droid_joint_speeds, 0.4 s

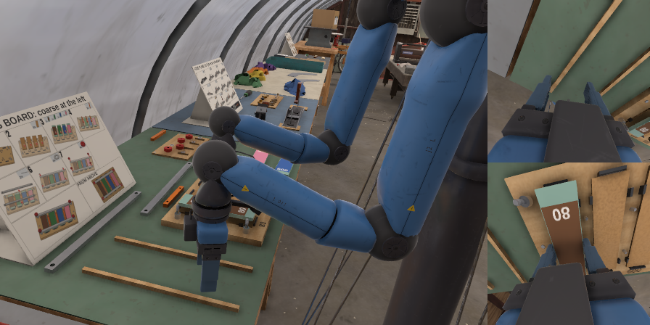R joints -23 4 106 0 -110 33, 426 -70 50, 1 -1 -100, -17 -99 0, 53. L joints 0 -2 116 0 -113 15, 410 215 65, 1 0 -100, 26 -97 0, 66. Torso joints 693. Base. Camera 341 789 530, 3 -92 -38, -99 -7 9

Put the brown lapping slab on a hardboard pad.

[0.00, -0.01, -0.02, 0.00, 0.03, 0.00, 0.53, 0.00, 0.00, 0.00, 0.00, 0.00, 0.00, 0.30, 0.000, 0.000, 0.000, 0.000]
